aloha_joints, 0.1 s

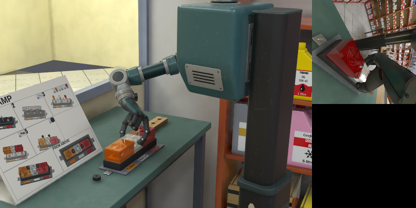R joints 61 32 -85 76 112 -93 -162, 428 -56 65, -11 53 -84, -98 -21 0, 58, tips 15 9 124, 24 82 126, 6 82 126, -10 43 56, -22 42 51. Torso joints 777. Base. Camera -527 954 636, 61 -73 -30, -77 -64 0
[1.063, 0.567, -1.484, 1.334, 1.962, -1.629, -2.836, 0.60, 0.015, 0.009, 0.124, 0.024, 0.082, 0.126, 0.006, 0.082, 0.126, -0.010, 0.043, 0.056, -0.022, 0.042, 0.051, 0.777, 0.000, 0.000, 0.000]

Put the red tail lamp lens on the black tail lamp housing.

[1.063, 0.567, -1.484, 1.334, 1.962, -1.629, -2.836, 0.73, 0.015, 0.003, 0.124, 0.024, 0.089, 0.126, 0.006, 0.090, 0.126, -0.010, 0.042, 0.058, -0.021, 0.039, 0.054, 0.777, 0.000, 0.000, 0.000]
